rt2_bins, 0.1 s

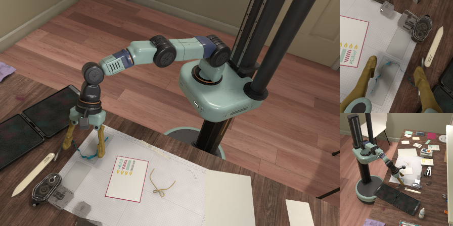R 549 105 31, 32 40 -86, 77 -63 0, 90. Camera 589 541 700, -38 -52 -76, -88 46 12

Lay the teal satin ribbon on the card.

0 128 128 126 128 128 130 27
